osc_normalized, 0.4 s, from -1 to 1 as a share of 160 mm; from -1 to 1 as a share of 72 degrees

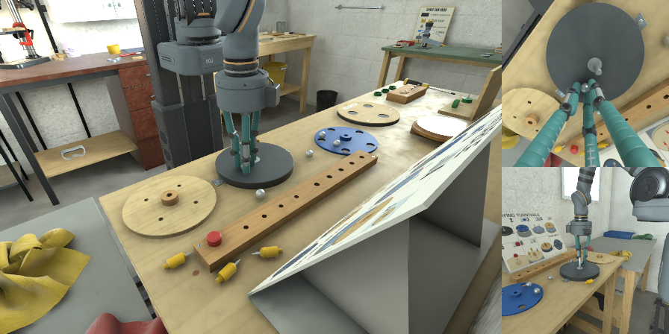R 505 -165 896, -1 0 -100, 0 100 0, 20. Base. Camera 911 -472 1213, -66 52 -54, 63 77 -3

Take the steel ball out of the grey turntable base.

[0.001, 0.001, 0.056, 0.000, 0.000, 0.000, 0.83, 0.000, 0.000, 0.000]
